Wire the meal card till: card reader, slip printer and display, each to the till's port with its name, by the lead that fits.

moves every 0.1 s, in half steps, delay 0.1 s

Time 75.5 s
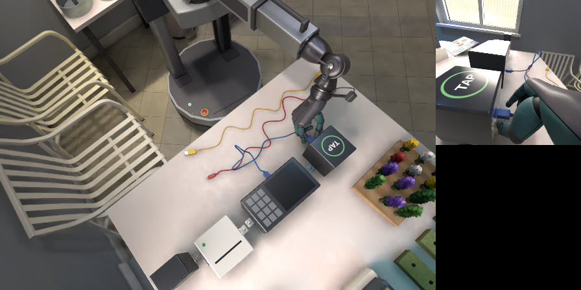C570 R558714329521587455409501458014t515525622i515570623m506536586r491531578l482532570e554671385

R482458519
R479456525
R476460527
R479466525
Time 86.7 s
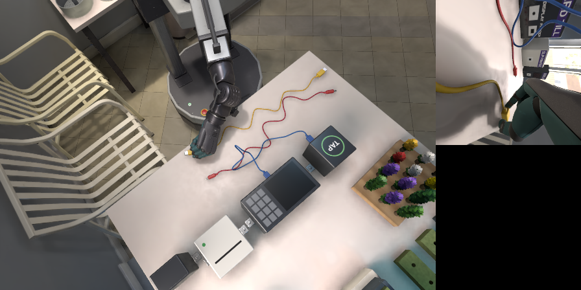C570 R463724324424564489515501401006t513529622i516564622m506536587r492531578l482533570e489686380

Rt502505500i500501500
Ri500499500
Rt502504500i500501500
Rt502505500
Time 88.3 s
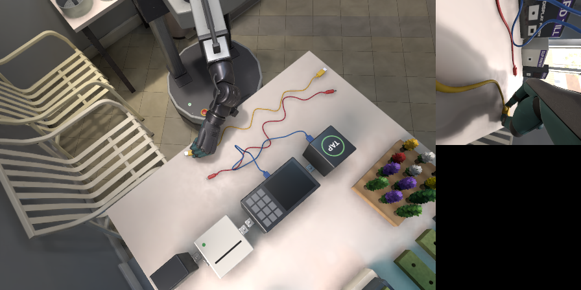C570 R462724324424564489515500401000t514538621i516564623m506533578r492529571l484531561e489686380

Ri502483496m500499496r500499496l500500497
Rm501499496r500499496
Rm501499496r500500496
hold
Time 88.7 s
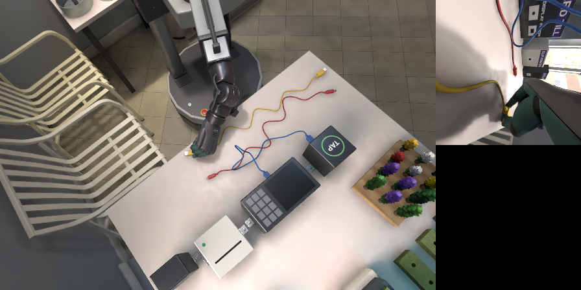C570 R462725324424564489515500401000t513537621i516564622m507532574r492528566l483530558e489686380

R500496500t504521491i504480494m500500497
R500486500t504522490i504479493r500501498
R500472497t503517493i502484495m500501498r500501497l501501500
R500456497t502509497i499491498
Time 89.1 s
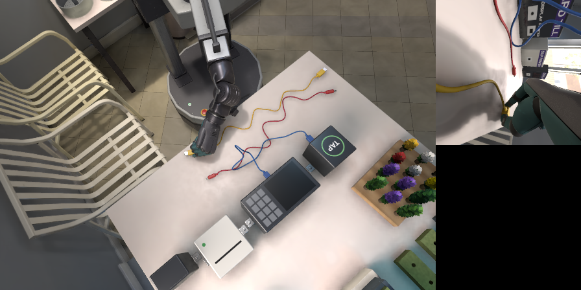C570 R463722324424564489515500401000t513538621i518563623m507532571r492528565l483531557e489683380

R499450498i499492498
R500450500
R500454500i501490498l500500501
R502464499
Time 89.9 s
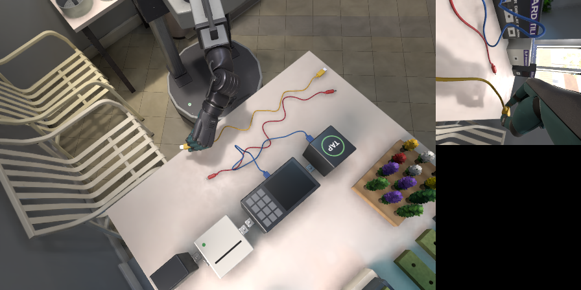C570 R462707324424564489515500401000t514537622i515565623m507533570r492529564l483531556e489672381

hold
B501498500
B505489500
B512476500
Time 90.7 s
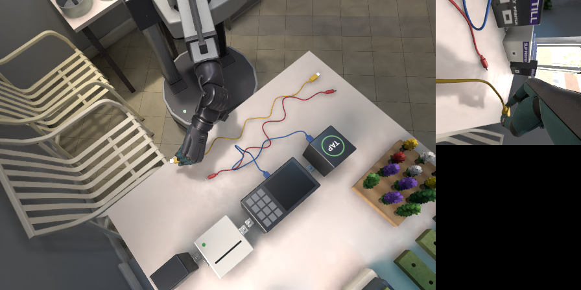C570 R452707307424564489515501401000t514537622i515565623m507533570r492529564l483531556e476672362

B513474499
B506488500
hold
hold
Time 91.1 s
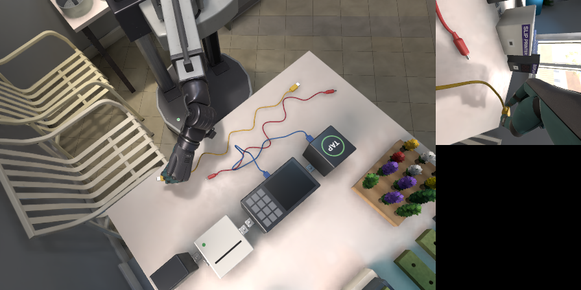C570 R445707299424564489515501401000t514537622i515565623m507533570r492529564l483531556e472672356

hold
hold
hold
Rt501508497
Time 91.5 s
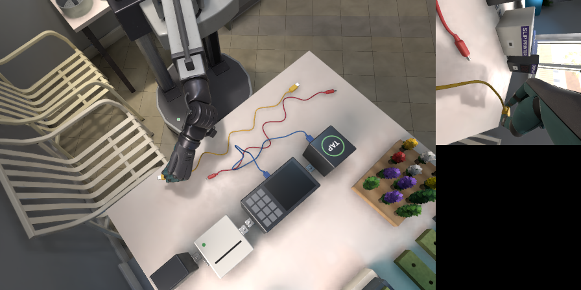C570 R446707299424564489515500401000t514537622i515565623m507533570r492529564l483531556e472672356

hold
hold
hold
R503500497500492500500
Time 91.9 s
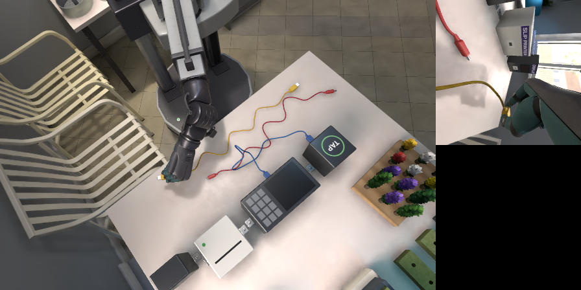C570 R446707299424564489515500401000t513537622i515564622m507533570r492529564l483531556e472672356

R506500495500482500500
R508500491500474500500
R510500490500470500500
R510500490500468500500t502511496i502488497
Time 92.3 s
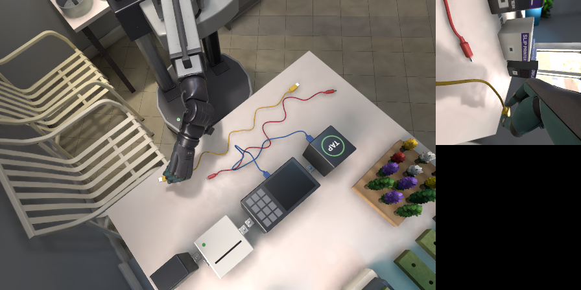C570 R447707297427564478530501404000t513537622i515564622m507533570r492529564l483531556e468672359

R510500490500466500500t502514495i502485496
R510500490500464500500t502516494i503483496
R510500490499464498500t503518493i503481495
R508500488499464498500t503520491i503479493
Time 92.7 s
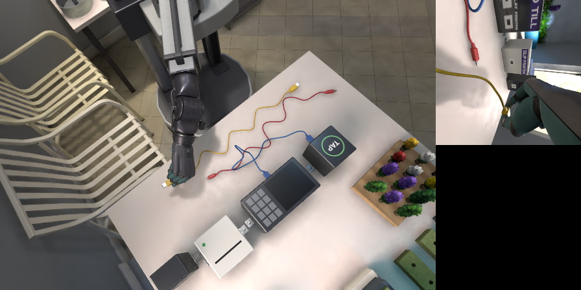C570 R450707295435564459554501416000t513537622i516564622m507533570r492529564l483531556e461672362

R508500488500464500500t504522490i503478493
R508500488502466499500
R508500488502466499500
R508500488500464500500
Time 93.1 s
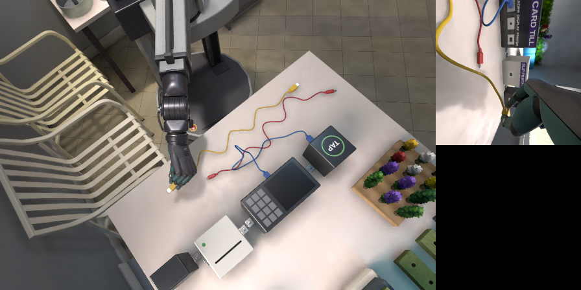C570 R452707292448565444574501433000t513537622i516563622m507533570r492529564l483531556e454671361

R507500487500464500500
R507500487500464500500
R510500487500464500500
R509500485500464500500
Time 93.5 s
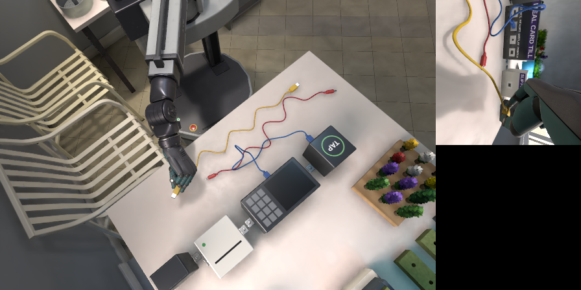C570 R455707289465564432589501455000t513537622i516563622m507533570r492529564l483531556e446671357

R509500485500464500500
R507500487500464500500
R509500485502464499500
R509500485502464499500
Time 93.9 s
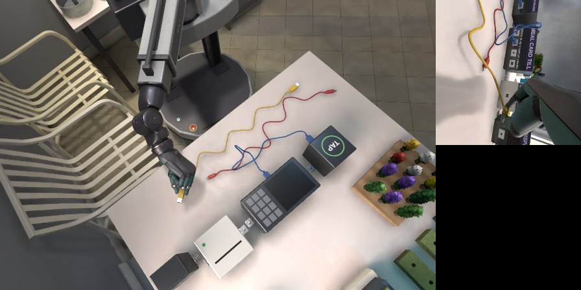C570 R457707286485564425598501481000t513537622i516563622m507533570r492529564l483531556e438671350

R509500485500464500500
R507500484500464500500
R507500484500464500500
R507500484500466500500
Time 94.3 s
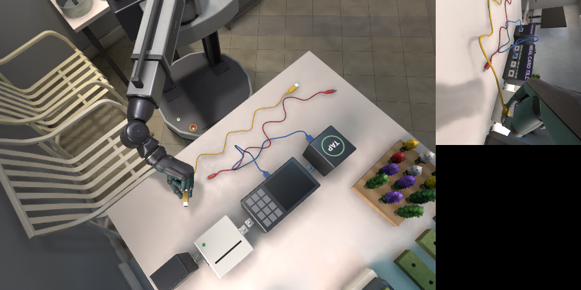C570 R460706283507564423600500509000t513537622i516563622m507533570r492529564l483531556e432671339

R509500485500466500500
R510500484502464499500
R511502481503464500500
R511502478501466502500
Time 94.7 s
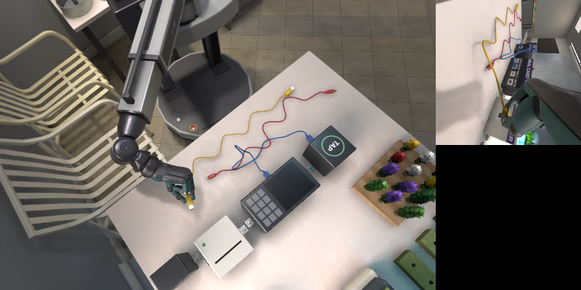C570 R463706280528564428593500536000t513537622i516563622m507533570r492529564l483531556e427671326

R512502477500466500500
R514504479500470500500t504517493i503481494
R514504479500476500500t504520492i504479494
R515504480500484500500t503513495i502486496
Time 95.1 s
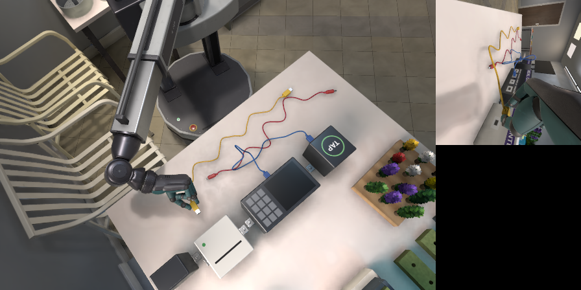C570 R466707276544564437582500557000t513537622i516563622m507533570r492529564l483531556e426671312

R513506482500490500500t502508497i501492498
R508504488i500491498
hold
hold
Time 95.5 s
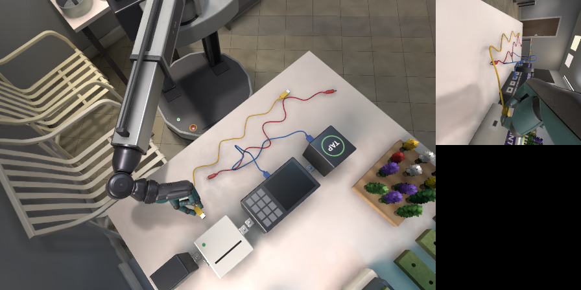C570 R468708273548564440578500563000t514537622i516564622m507533570r492529564l483531556e427672308

hold
hold
hold
hold
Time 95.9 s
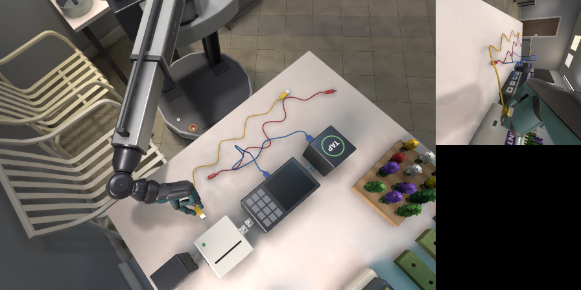C570 R468708273548564440578500562000t514537622i516564623m507533570r492529564l483531556e427672308

hold
hold
hold
hold
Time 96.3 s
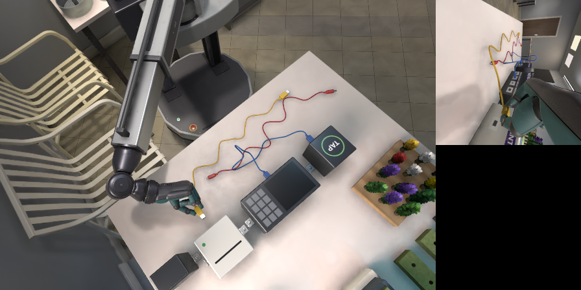C570 R468708273548564440578500562000t514537622i516564623m507533570r492529564l483531556e427672308

hold
hold
R507512492503500500500
R513522484504500499500
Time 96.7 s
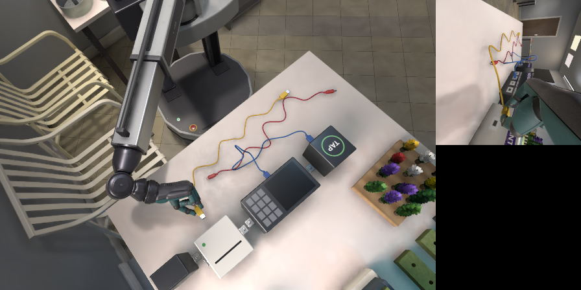C570 R468708273548564440578500562000t514537622i516564623m507533570r492529564l483531556e428673307

R515528480
R515530480503500497500
R515526483
R512522486503500500500
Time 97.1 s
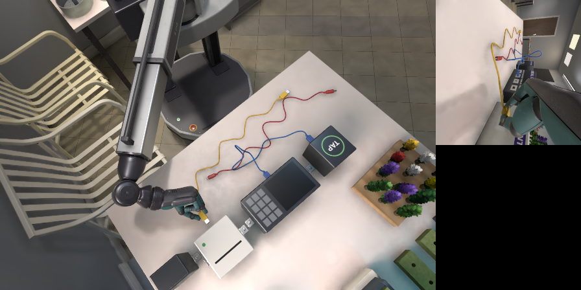C570 R471714268549565442578497562000t514537622i516564623m507533570r492529564l483531556e430679303

R507512492503500500500
hold
hold
hold
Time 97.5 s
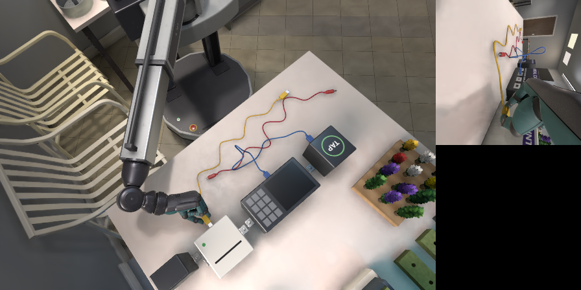C570 R472717267549566443578496562000t514537622i516564623m507533570r492529564l483531556e431680301

hold
hold
hold
R505500493499498498500
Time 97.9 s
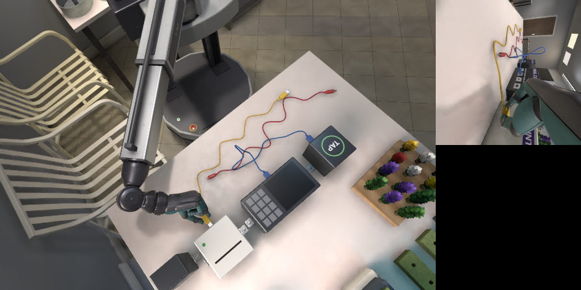C570 R472717267549566442578497562000t514537622i516564623m507533570r492529564l483531556e431680301

R510500490497498500500
R511500488
R507500489
R507500492t500510497i501490498
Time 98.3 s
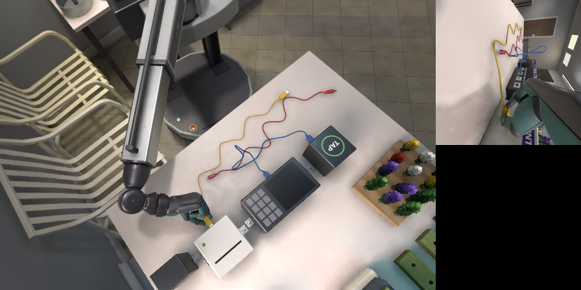C570 R474716266549565442578497563000t515536622i516564622m507533570r492529564l483531556e432680299

Rt500512496i501487497
Rt500515495i502485496
R505502493t501518493i502484495
Rt501521491i503482494
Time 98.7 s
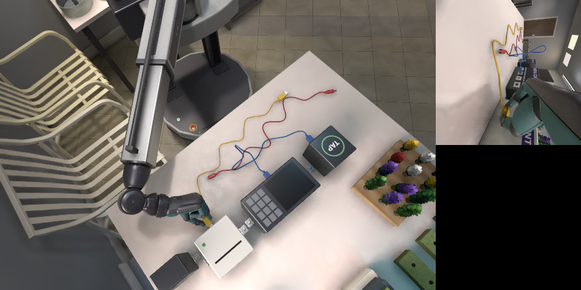C570 R474716265549565442578497563000t515535622i516562622m507533570r492529564l483531556e432680299

Rt502524490i503480493
hold
Rt502527487i503475491
R507502497500506500500t503529485i503473489
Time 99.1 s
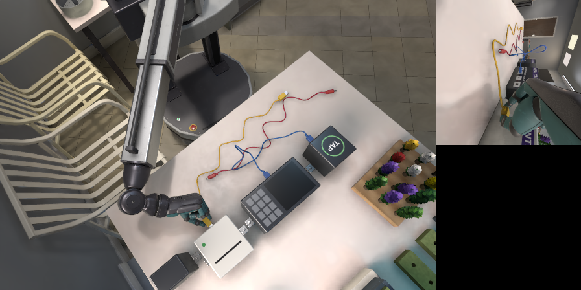C570 R474716265549565442578497563000t515536622i518562622m507533570r492529564l483531556e432680299

R507502497500508500500
R511502491
R513502487t503529486
R515502483499498498500
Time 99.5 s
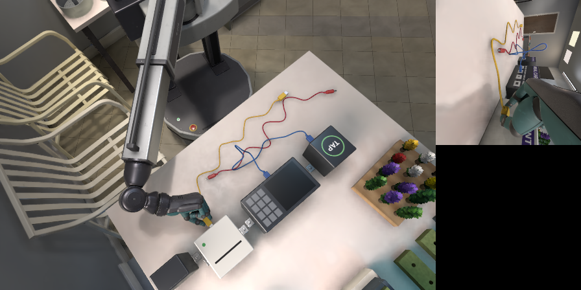C570 R474716265547565441580497560000t515536622i517562622m507533570r492529564l483531556e433680300

R517504479t505531484i504474490
hold
R516504485500500500500
hold
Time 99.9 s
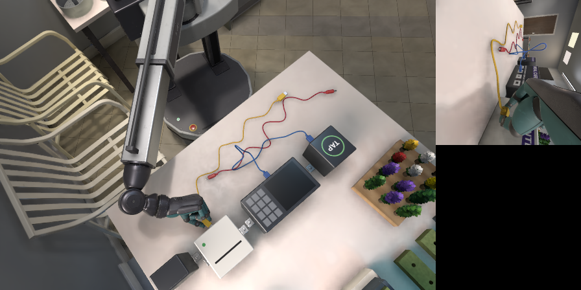C570 R474716265548565441579497562000t515535622i516560622m507533570r492529564l483531556e432680299

hold
hold
R516504487
Rt504529486
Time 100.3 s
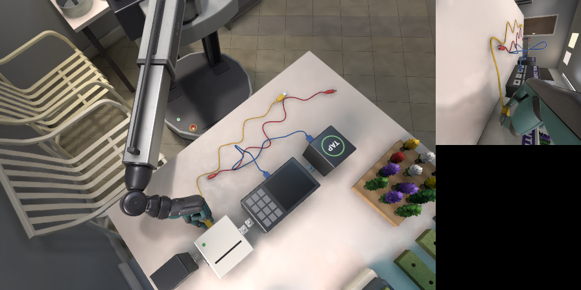C570 R475717263548565442579497562000t516537621i516563622m507533570r492529564l483531556e434680298

Rt503528486i505472489
R511502494500504500500
R512502493500508500500
R515504490
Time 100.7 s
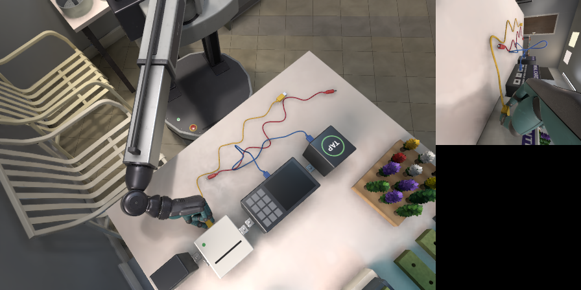C570 R476716263547565440580497560000t516537621i517563622m507533570r492529564l483531556e434680299

R514504489
R514504486
R514504486
R513504487499498498500t503530485i504473490
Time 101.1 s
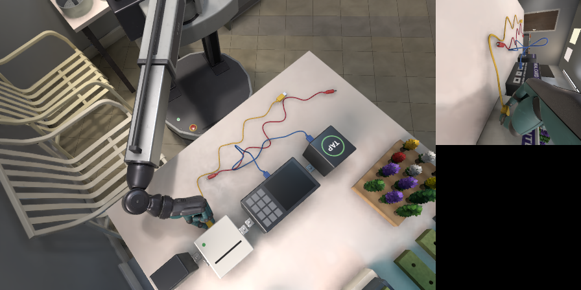C570 R476716263546565440581497559000t516537621i517562622m507533570r492529564l483531556e435680299

hold
hold
hold
hold
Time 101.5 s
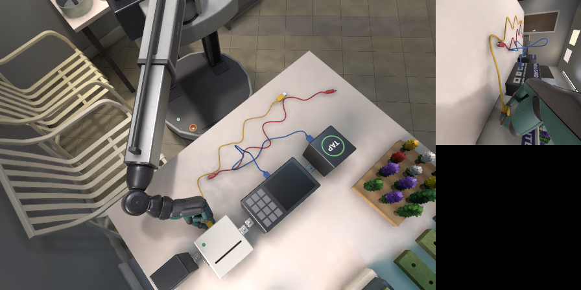C570 R476716263547565440580497560000t516537621i516563622m507533570r492529564l483531556e434680298

hold
R509504492500500500500
R505504496500498500500
R502502499500496500500
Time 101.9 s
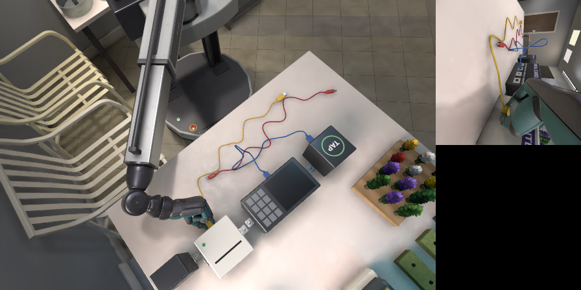C570 R476716263547565440580497560000t516537621i516563622m507533570r492529564l483531556e434680298

R501502502500496500500
R501502502
hold
hold
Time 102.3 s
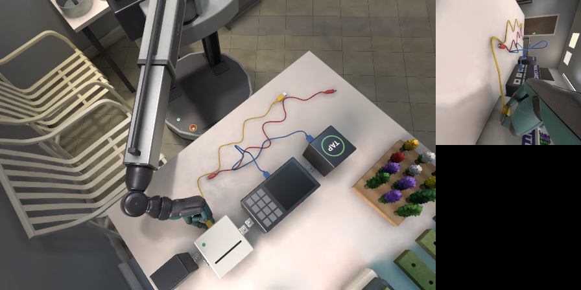C570 R476716263548565441578497562000t515537621i516563622m507533570r492529564l483531556e433680298

hold
hold
hold
R501500502
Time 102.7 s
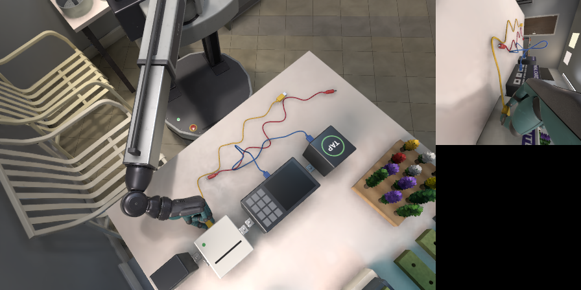C570 R476716263548565441579497562000t515538621i516563622m507533570r492529564l483531556e433680298

hold
hold
hold
hold
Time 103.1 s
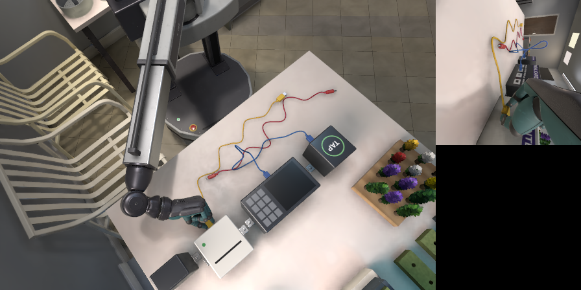C570 R476716263548565441579497562000t515538621i516563622m507533570r492529564l483531556e433680298

Rt506529485
hold
hold
hold
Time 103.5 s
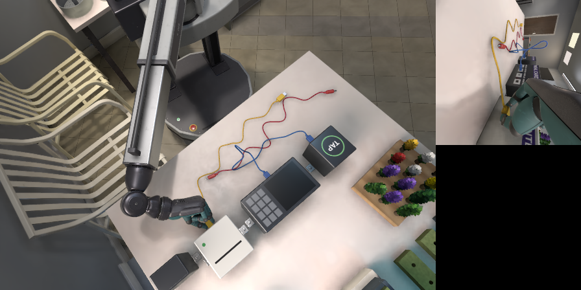C570 R476716263548565441579497562000t515538621i516563622m507533570r492529564l483531556e433680298

hold
hold
hold
hold
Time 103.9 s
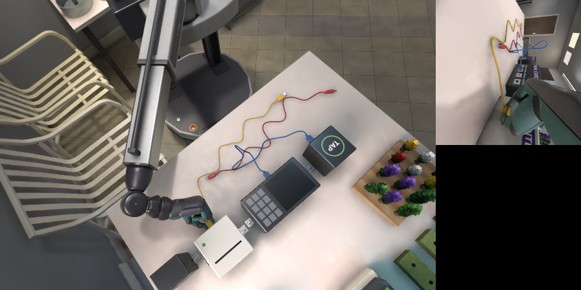C570 R476716263548565441579497562000t515538621i516563622m507533570r492529564l483531556e433680298

hold
hold
hold
hold
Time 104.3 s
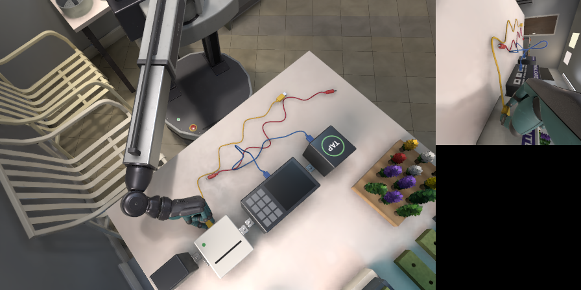C570 R476716263548565441579497562000t515538621i516563622m507533570r492529564l483531556e433680298

hold
hold
hold
hold
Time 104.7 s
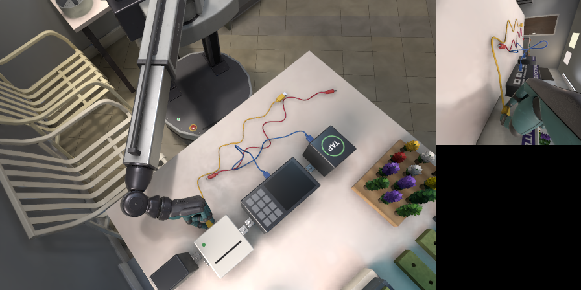C570 R476716263548565441579497562000t515538621i516563622m507533570r492529564l483531556e433680298

hold
hold
hold
Rt504520491i503482495r500500499
